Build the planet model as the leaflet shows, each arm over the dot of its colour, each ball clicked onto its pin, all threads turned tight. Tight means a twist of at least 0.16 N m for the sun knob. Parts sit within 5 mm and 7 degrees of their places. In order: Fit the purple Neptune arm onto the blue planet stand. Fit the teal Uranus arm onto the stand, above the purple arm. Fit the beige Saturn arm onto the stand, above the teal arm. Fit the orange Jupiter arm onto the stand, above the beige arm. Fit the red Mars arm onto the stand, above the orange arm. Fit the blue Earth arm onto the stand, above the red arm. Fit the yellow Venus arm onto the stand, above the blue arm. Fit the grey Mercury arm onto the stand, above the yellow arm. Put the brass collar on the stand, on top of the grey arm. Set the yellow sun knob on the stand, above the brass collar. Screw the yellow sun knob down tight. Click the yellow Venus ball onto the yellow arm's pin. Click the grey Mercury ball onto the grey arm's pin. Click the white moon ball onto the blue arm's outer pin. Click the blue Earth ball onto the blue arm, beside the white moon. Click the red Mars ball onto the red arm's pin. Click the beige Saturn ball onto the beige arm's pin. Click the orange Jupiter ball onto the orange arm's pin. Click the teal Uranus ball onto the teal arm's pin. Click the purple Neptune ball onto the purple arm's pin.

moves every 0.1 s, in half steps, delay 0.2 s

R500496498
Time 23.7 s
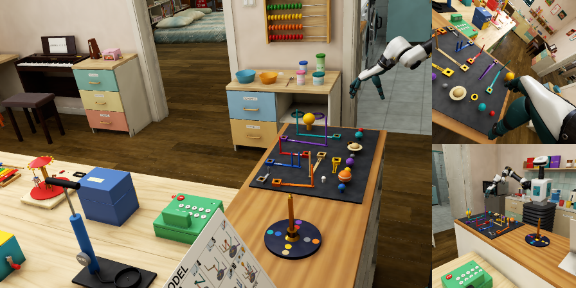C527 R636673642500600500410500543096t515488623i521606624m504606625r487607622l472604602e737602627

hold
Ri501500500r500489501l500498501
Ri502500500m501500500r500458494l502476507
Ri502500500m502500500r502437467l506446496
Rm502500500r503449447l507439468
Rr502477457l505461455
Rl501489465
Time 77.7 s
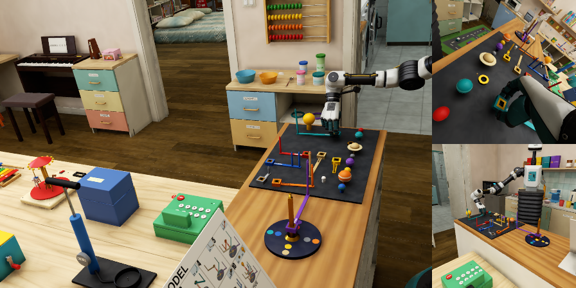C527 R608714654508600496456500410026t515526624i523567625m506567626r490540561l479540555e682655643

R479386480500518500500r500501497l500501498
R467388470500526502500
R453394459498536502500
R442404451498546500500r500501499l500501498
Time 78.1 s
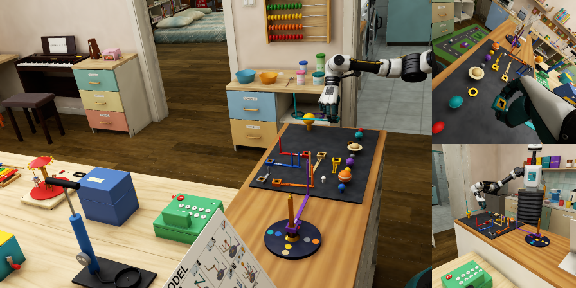C527 R603693651507600496445500416026t515526624i523567625m506567626r490540558l479540553e686650650

R436420448500552500500
R436438448500550500500
R444456453500544500500t502531488r499501499
R454470461500536500500
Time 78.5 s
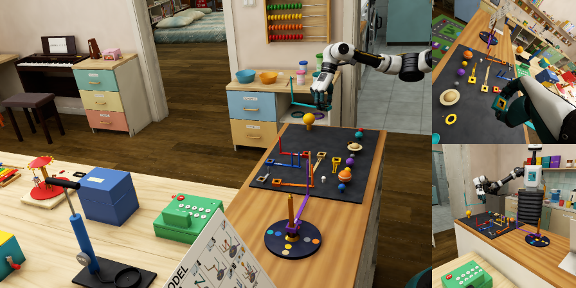C527 R591677641505600493421500439026t515526624i523567625m506567626r490541557l478541551e681651646

R469482472502528502500
R481488480502518502500
R490492488500510500500
R497494493500504500500
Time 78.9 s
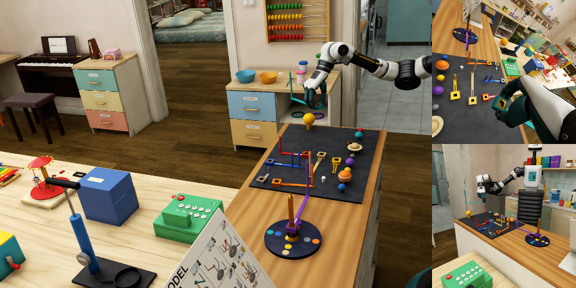C527 R583673636504600492411500455026t515526624i523567625m506567626r490542556l478541551e676654640

hold
hold
hold
hold
B501500503
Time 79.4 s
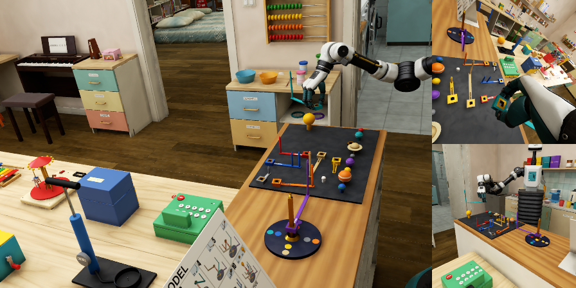C527 R582673635503600492409500458026t515526624i523567625m506567626r490542556l478541551e674655637

B503501511
B507503523
B511504535
B514505547
B517507557
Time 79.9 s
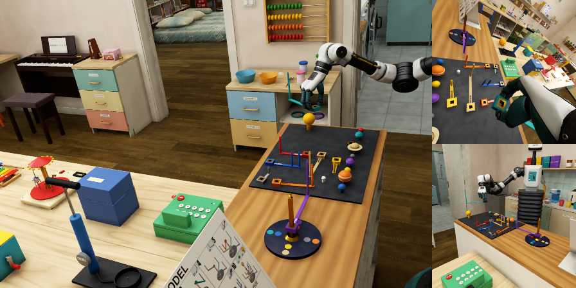C527 R579673630503600492411499455026t515526624i523567625m506567626r490542556l478541551e670655635

B519508564
B521509571
Rt501530489r500501500 B522510575
B523510577
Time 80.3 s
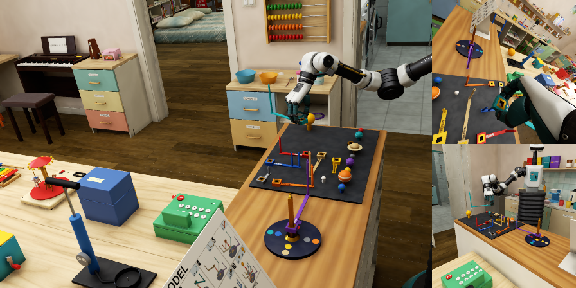C527 R557673596505600493421500439026t515526624i523567625m506567626r490542556l478541551e642655616

B523510577
B522509575
R504496501 B521509571
B519508565
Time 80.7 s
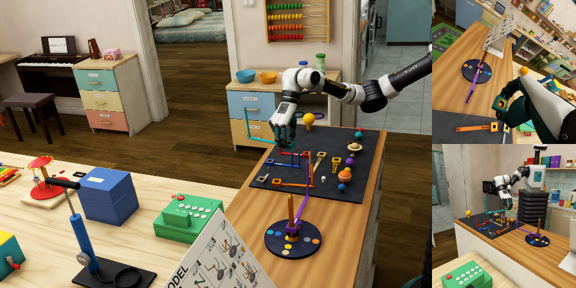C527 R541673556507600494435500424026t514526624i523567625m506567626r490543556l478541551e624655596

B516507556
B514505546
B511504535
B507503523
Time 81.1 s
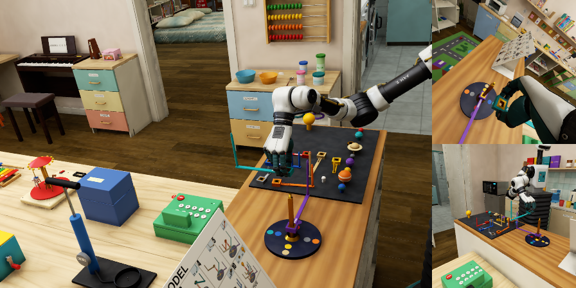C527 R534673515508600496451500413026t514526624i523567625m506567626r490543556l478541551e608655572

B503501511
hold
hold
hold
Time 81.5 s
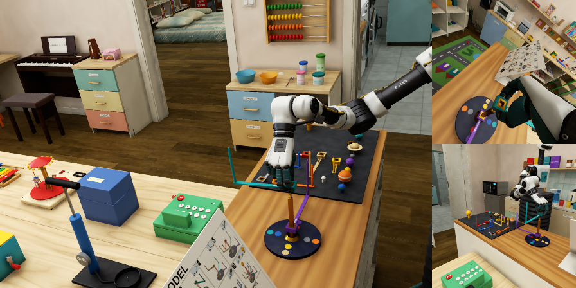C527 R534673499508600496458500409026t514526624i523567625m506567626r490543556l478541551e603655561

hold
hold
hold
hold
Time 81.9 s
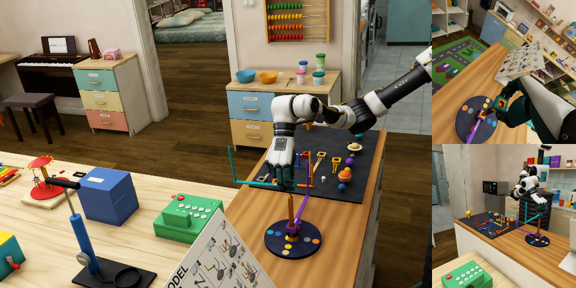C527 R534673500508600496458500409026t514526624i523567625m506567626r490543556l478541551e603655561

hold
R502498502
R502500502
R502500502
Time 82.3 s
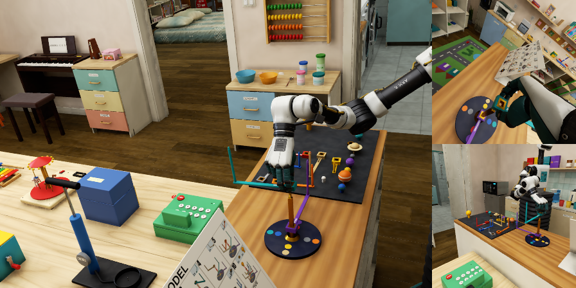C527 R534673499508600496458500409026t514526624i523567625m506567626r490543556l478541551e603655561

R502498502
hold
R502496500
hold
